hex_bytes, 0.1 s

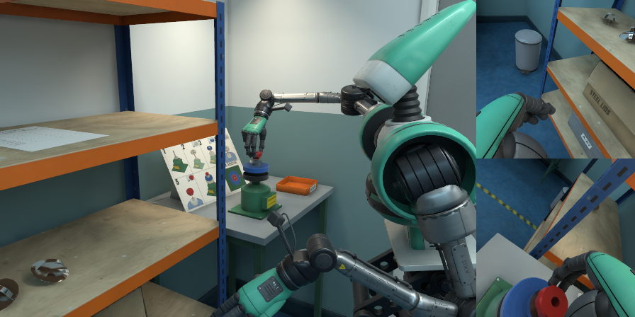R 72 339 1466, 1 100 1, -56 1 -83, 44, tips 15 19 124, 24 78 126, 7 78 125, -10 42 56, -22 42 51. L -4 494 726, -40 71 58, 71 -16 69, 96, tips 15 12 123, 21 -106 124, 4 -106 125, -13 -107 122, -28 -104 102. Base. Camera 569, 0 24 97, 100 0 0

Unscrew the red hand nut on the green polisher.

8067F9800801808A6A6FC8008008008008008008008008008007FE81D7FB803810800800800800800800000800800800800800800800800800800800800800800800800800800
